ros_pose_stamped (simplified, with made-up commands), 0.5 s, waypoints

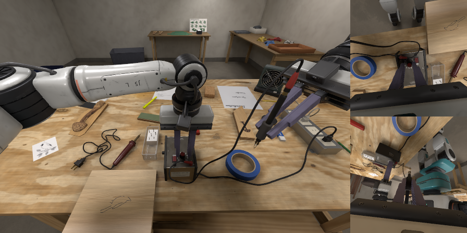R 385 -208 250, -33 69 -64, -90 -43 0, 18. L 433 -27 103, 0 0 -100, -2 100 0, 25. Base. Head 0 39. Camera 156 0 471, 78 0 -63, 0 -100 0
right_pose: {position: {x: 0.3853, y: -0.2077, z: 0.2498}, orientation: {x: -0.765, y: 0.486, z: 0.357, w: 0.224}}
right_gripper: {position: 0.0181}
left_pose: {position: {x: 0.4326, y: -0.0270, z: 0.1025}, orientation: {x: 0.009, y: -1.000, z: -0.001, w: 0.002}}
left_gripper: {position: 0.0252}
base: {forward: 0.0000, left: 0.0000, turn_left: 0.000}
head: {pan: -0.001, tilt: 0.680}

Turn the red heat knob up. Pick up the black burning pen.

right_pose: {position: {x: 0.3853, y: -0.2077, z: 0.2498}, orientation: {x: -0.765, y: 0.486, z: 0.357, w: 0.225}}
right_gripper: {position: 0.0000}
left_pose: {position: {x: 0.4327, y: -0.0270, z: 0.1299}, orientation: {x: 0.009, y: -1.000, z: -0.001, w: 0.002}}
base: {forward: -0.0001, left: 0.0000, turn_left: 0.000}
head: {pan: 0.000, tilt: 0.679}
